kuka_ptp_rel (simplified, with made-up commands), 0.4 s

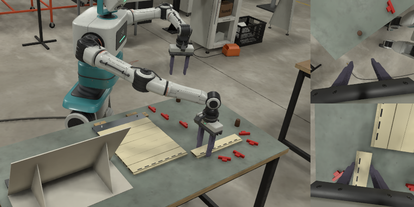R joints 81 24 -89 30 -92 81 -39, 633 -342 15, 0 0 -100, -71 71 0, 55. L joints 96 41 -94 106 94 -94 -6, 431 189 127, -3 10 -99, -95 -32 0, 68. Torso joints 393. Base. Camera 580 -1685 1006, -12 85 -50, 98 18 8

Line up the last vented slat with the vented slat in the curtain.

R: PTP_REL {A1 0.00, A2 0.00, A3 -0.01, A4 0.06, A5 0.00, A6 0.02, A7 0.05}
R: GRIP(89.7)
